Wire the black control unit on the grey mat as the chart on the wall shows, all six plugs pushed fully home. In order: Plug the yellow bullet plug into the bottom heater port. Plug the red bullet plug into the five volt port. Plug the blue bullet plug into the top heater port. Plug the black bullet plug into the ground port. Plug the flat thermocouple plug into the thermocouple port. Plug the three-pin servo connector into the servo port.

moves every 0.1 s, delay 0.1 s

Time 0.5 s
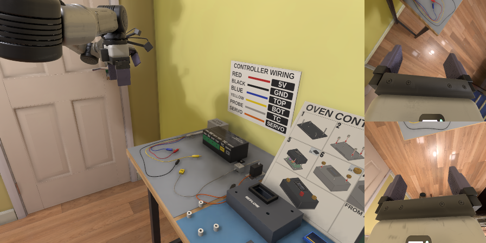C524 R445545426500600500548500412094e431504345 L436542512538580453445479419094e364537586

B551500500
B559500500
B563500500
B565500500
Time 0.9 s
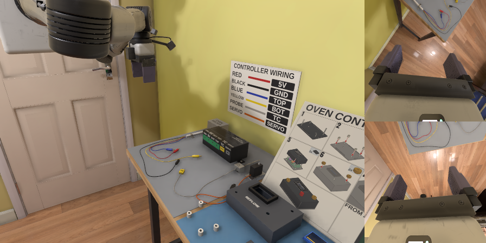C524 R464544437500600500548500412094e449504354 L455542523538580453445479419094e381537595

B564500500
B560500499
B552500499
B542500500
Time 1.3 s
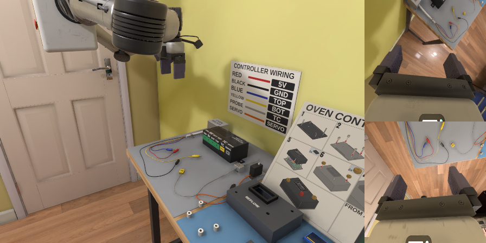C524 R488544449500600500548500412094e472504367 L479542535538580453445479419094e404537608

B530500500
B517500500
hold
hold
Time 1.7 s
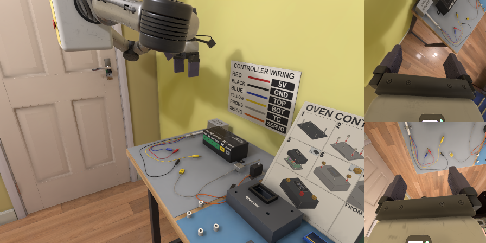C524 R498544455500600500548500412094e484504374 L489542541538580453445479419094e417537614

hold
hold
hold
hold
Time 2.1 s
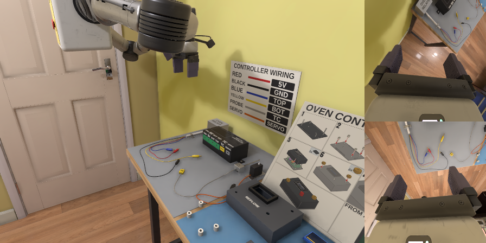C524 R497544454500600500548500412094e484504374 L488542540538580453445479419094e416537614

hold
R499500501
R498501502501502501500
R495502504503504503500
R492503506504507505500
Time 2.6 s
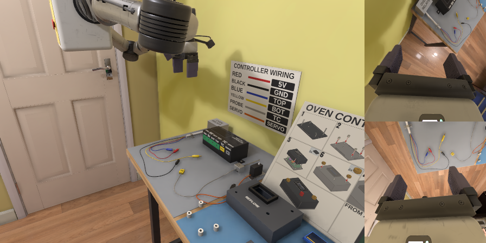C524 R497545455499600501546501411094e484504374 L488542540538580453445479419094e417537614

R489503509505509507500e500499499
R486503512507512510500e500498501
R484503514508515512500e499498499
R481503515508518514500e498499499
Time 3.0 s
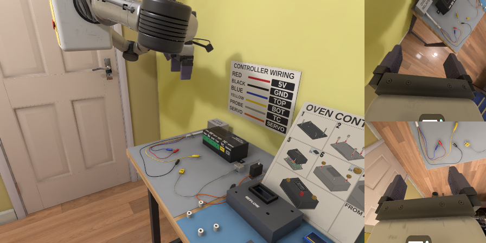C524 R492546459488599511531514406094e484504374 L488542540538580453445479419094e417537614

R479501518507520517500e500499498
R478499520507523520500e501498501
R478497521507526523500e499498499
R477495522506529526500e498498498
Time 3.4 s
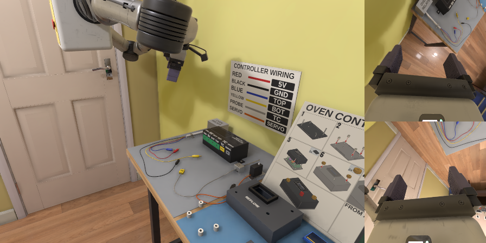C524 R483546467470591527496528404094e484504374 L488542541538580453445479419094e417537614

R478492523504531529500e499497498
R480489525503533532500
R484486525501536535500
R488485525498537539500e498499498
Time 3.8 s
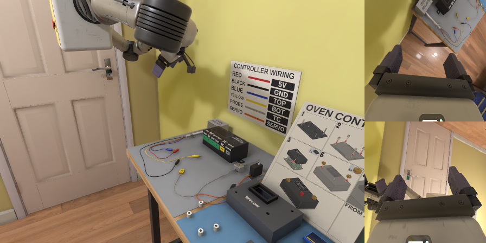C524 R474543477452572551443519420094e483503373 L488542540538580453445479419094e417537614

R494484525496538542500e499498498
R501484524495539545500e499497499
R507486522494540548500
R514489519492539550500
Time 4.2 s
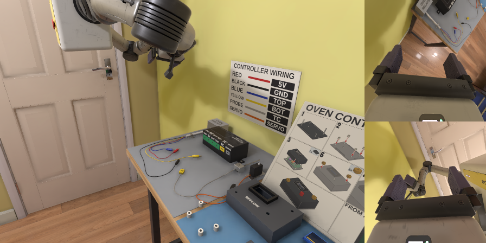C524 R473536487452544576413468463094e483503372 L488542540538580453445479419094e417537614

R520493516491539552500
R526498513491539554500
R530505508491539554500
R532513503491540555500
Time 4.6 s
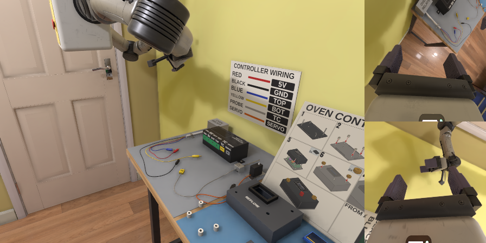C524 R482534493475525594455411512094e482503371 L488542540538580453445479419094e417537614

R533519498492540554500
R533525491493540552500
R531531485493540550500
R527536479493540549500e498498498
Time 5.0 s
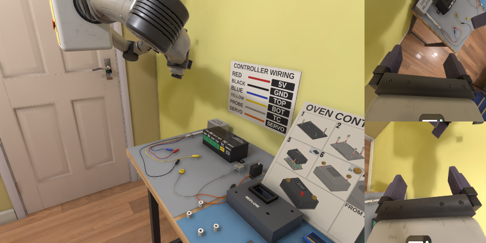C524 R496543491511530595541412523094e481502371 L488542541538580453445479419094e417537614

R522539475494541546500e500497499
R518540470494541542500
R512540467494540539500
R506540464494539536500
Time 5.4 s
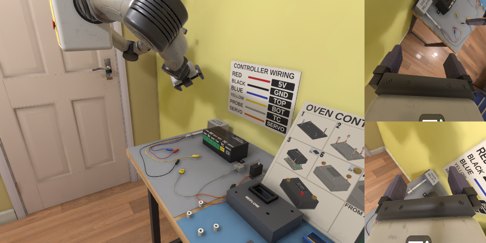C524 R505561478538556574591464481094e480501370 L488542540538580453445479419094e417537614

R501537462493538531500
R497534462492536527500e501497500
R494531463492534524500
R492526464493532520500
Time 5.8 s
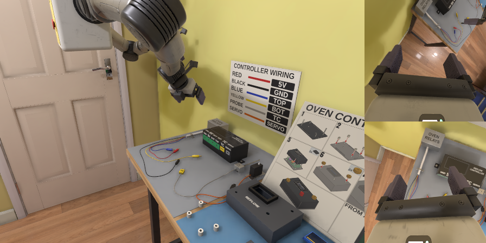C524 R504576462542579546577496436094e480500370 L488542540538580453445479419094e417537614

R489523466493529517500
R488518470493525514500
R489515474493522512500
R490512477493518509500
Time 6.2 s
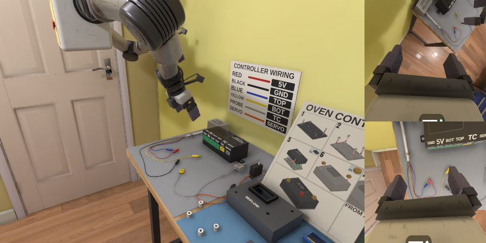C524 R499583451537590525550503414094e479500369 L488542540538580453445479419094e417537614

R491509481494515507500
R493506486496511505500
R496503491497507503500
R498502495498504502500
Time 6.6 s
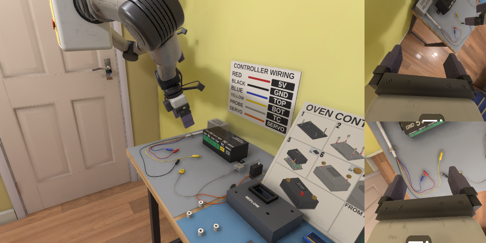C524 R496587443532594511532501405094e478500369 L488542540538580453445479419094e417537614

hold
hold
hold
R505504496500502503460
R512510491499506507460
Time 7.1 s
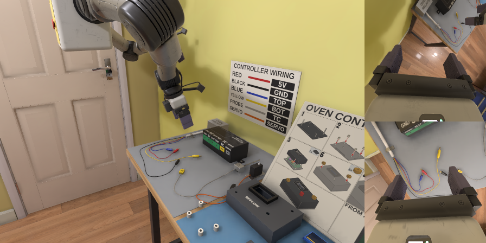C524 R496587443531595509530500405094e478500369 L488542540538580453445479419094e417537614

R519516485498509511460
R521519483498511513500
R521522483498512514460
R520524486497511514465
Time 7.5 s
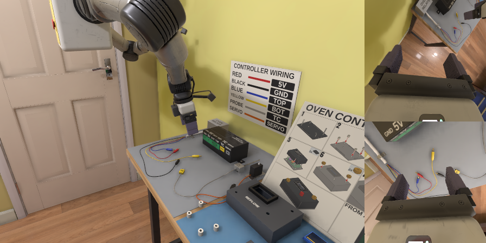C524 R502593437518598505518501402078e479501370 L488542540538580453445479419094e417537614

R514523493498509511500
R508519499498507508500e507515509
R503511501499504505500e505510507
R501504501e502504503
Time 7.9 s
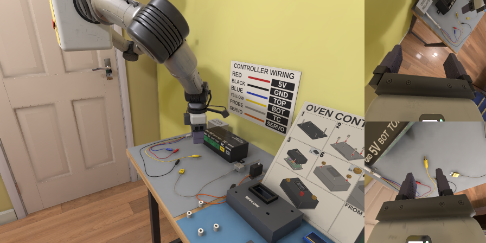C524 R508602433502600501505500400043e482507373 L488542540538580453445479419094e417537614

R499501499
hold
R500501500500500500475
R497506500
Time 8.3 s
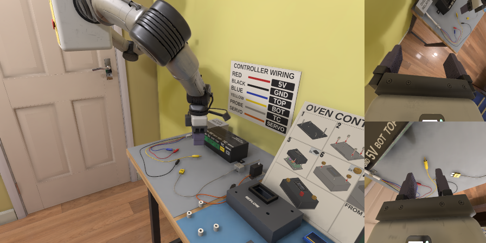C524 R508603434500600500503500400043e482508373 L488542540538580453445479419094e417537614

R494513499
R490521499
R489526499500499500500
R490526499
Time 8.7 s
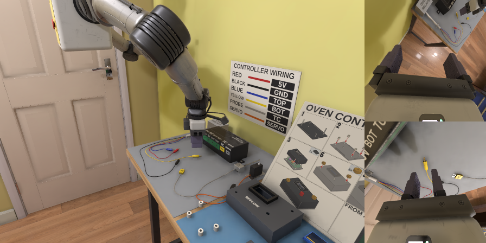C524 R506608433500600500503500400023e482511374 L488542540538580453445479419094e417537614

R494524500
R497518500
R499513500
hold
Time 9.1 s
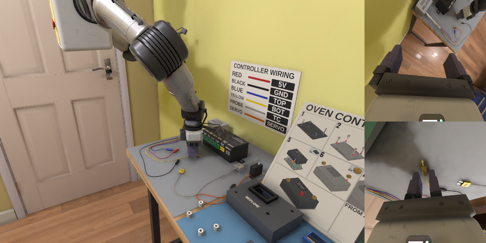C524 R503618433500600501504501400018e481518376 L488542541538580453445479419094e417537614

hold
hold
R500500500499500500481
hold
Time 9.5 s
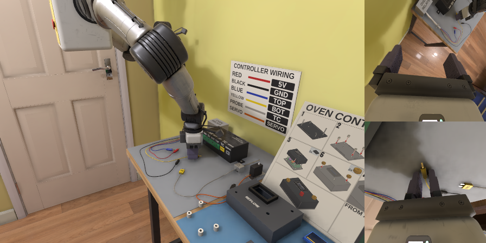C524 R503620433500600500504500400018e481519377 L488542540538580453445479419094e417537614

hold
hold
hold
hold
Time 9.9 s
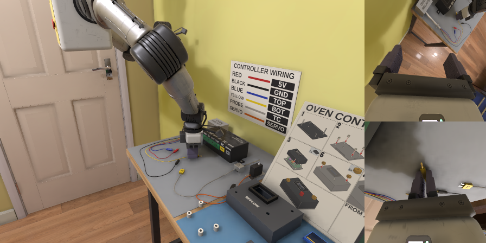C524 R503620433500600500504500400008e481519377 L488542540538580453445479419094e417537614

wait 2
R501493500500496500500
R502486501501492500500
R505483503501488500500
R507484506500485500500
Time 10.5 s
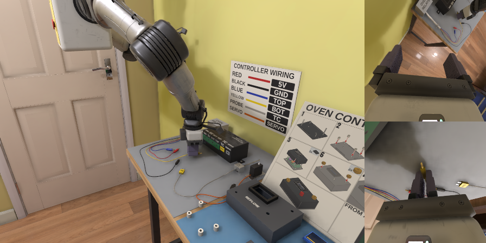C524 R504616433500600500512500401008e481517376 L488542540538580453445479419094e417537614

R511488508500483500500
R514492510500482500500
R516495511500483500500
R516497511500484499500
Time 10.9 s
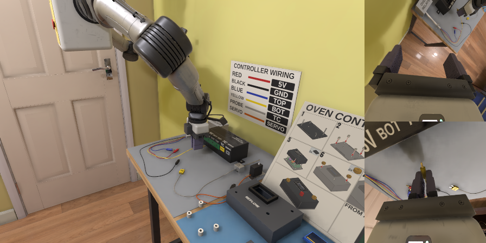C524 R509612437500600500536500407008e483515377 L488542540538580453445479419094e417537614

R514499509500489500500
R511501507
R507501503
hold
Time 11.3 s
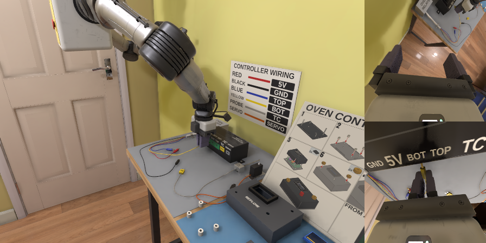C524 R514611440500600500547500412008e485518380 L488542541538580453445479419094e417537614

R500500500
hold
hold
R500500500
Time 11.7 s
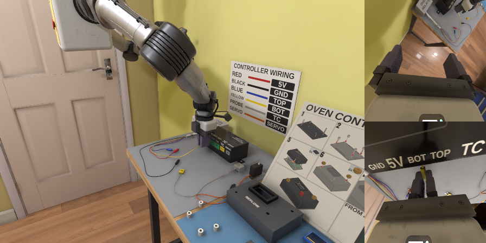C524 R514611440500600500547500412008e485518380 L488542540538580453445479419094e417537614

R501500500
R503501502
R505501503
R505500503
R505499502
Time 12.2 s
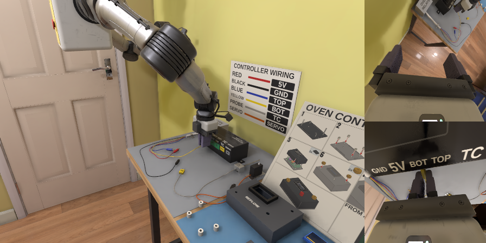C524 R516612441500600500547500412008e486519381 L488542541538580453445479419094e417537614

R505500502500500499500
R505500503
R507499504
R507499504501500499500
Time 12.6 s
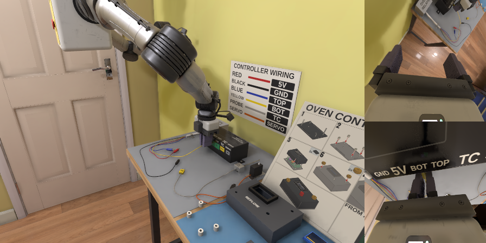C524 R517612442500600500547500412008e486519382 L488542540538580453445479419094e417537614

hold
R505499503
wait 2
R508498505501500498500
R511497507502500497500
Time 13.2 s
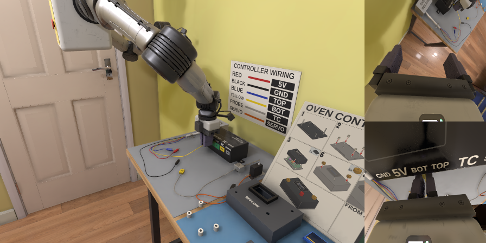C524 R518612442500600500547500412008e486520382 L488542540538580453445479419094e417537614

R514496508
R513495508502499497500
R514495508
hold
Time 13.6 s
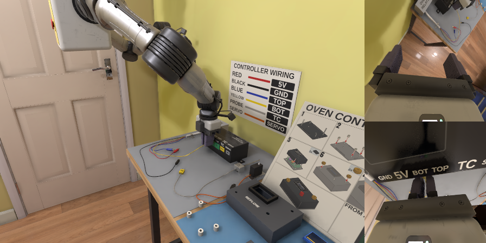C524 R519612442500600500548500412008e487520383 L487542540538580453445479419094e417537614

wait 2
R512496508
R508497505502501498500
R503499502501500499500
R500500500500500499500
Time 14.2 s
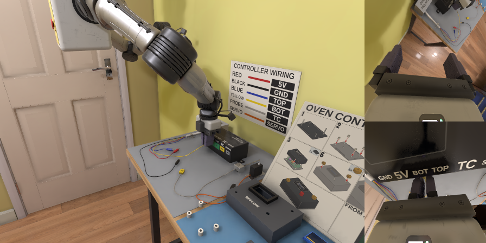C524 R519612442500600500547500412008e487520383 L488542540538580453445479419094e417537614

R498501499500500500500
R497501499
hold
hold
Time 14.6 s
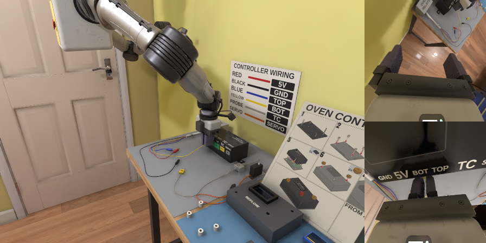C524 R519612442500600500548500412008e487520382 L488542541538580453445479419094e417537614

R500500501500500500510
R501500502500500500509
R502499502
hold
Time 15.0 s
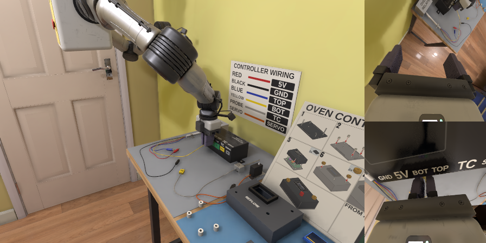C524 R519612442500600500547500412010e487520382 L488542540538580453445479419094e417537614

hold
hold
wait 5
R498494499
R494488498500499500500
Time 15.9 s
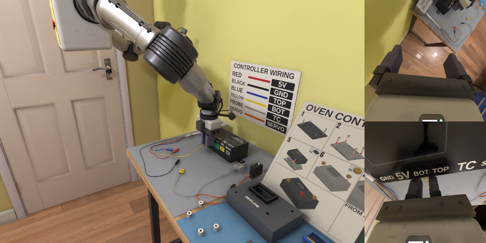C524 R519611443500600500548500412017e487520383 L488542540538580453445479419094e417537614

R484487499500495500500
R473490501500489500500
R461495504500484500500
R455499505500482500500
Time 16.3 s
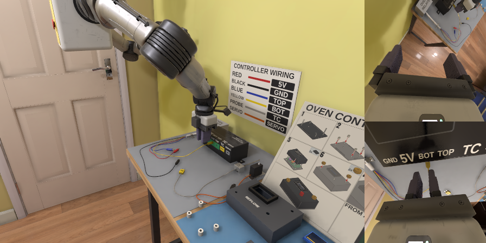C524 R513607443500600500554500416017e485516379 L488542540538580453445479419094e417537614

R455501505500482501500
R459501504500483501500
R468500503500486500500e499500499
R476500502500490500500
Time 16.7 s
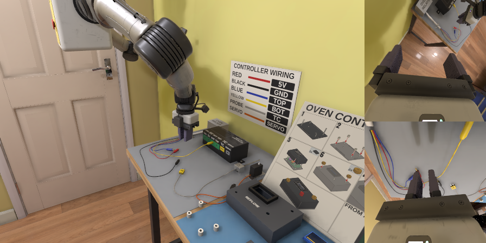C524 R495606445500600500574500432017e483516377 L488542540538580453445479419094e417537614

R488500502500495500500
hold
hold
hold
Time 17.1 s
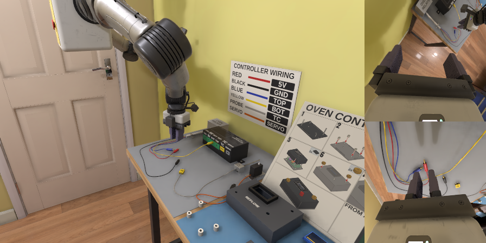C524 R488607446500600500580500439017e483516377 L488542540538580453445479419094e417537614

R495506493
R490514486500499500500
R486521481
R487524482
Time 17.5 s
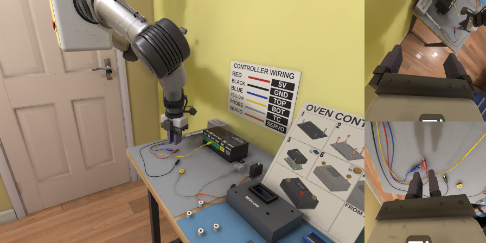C524 R486610442500600500580500440017e482516376 L488542540538580453445479419094e417537614

R491522488
R497517496
R503509504
R506504509
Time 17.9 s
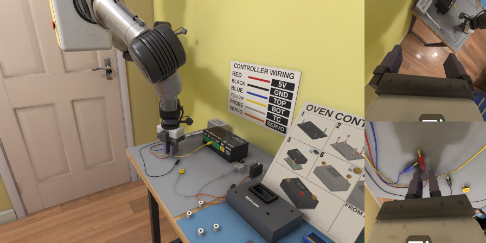C524 R483619438500600500580500440017e480519376 L488542540538580453445479419094e417537614

R507502509
R507504508500500500483
hold
R503504504
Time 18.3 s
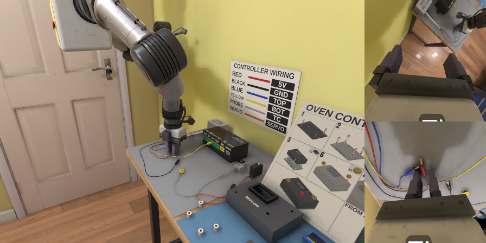C524 R485619441499600500580501440017e480521378 L488542540538580453445479419094e417537614

hold
hold
hold
hold
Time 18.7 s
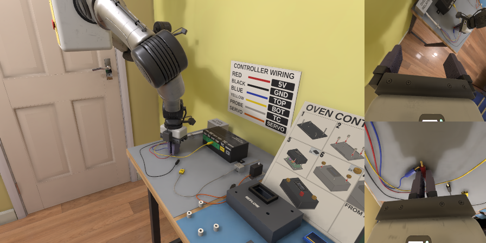C524 R485619441500600500580500440007e481522378 L488542540538580453445479419094e417537614

hold
hold
hold
R501493501500502500500
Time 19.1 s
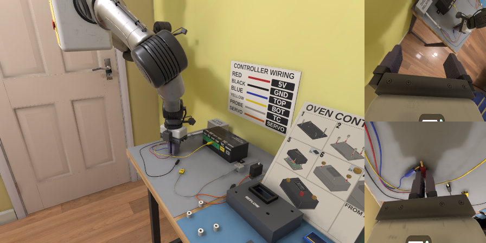C524 R485619441500600500580500440007e481522378 L488542540538580453445479419094e417537614

R505485501500506500500
R517482501500512500500
R529484500500516500500
R538487501500518500500
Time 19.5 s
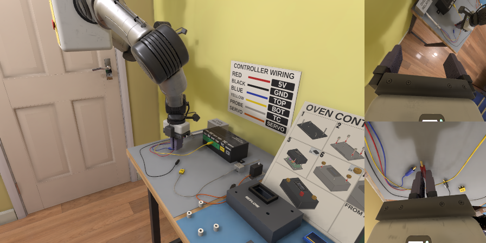C524 R492613442500600500570500429007e482518377 L488542540538580453445479419094e417537614

R540491503500519500500
R536496507500517500500
R531499510500515500500
R523500510500509499500
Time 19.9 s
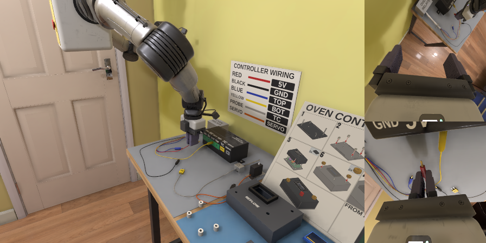C524 R505611444500600500553500415007e484518379 L488542540538580453445479419094e417537614

R515500507500504499500
R508500504
hold
hold
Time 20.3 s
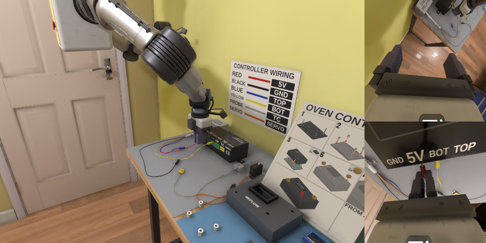C524 R511611446500600500547500412007e486521382 L488542540538580453445479419094e417537614

hold
hold
hold
R499501499
hold
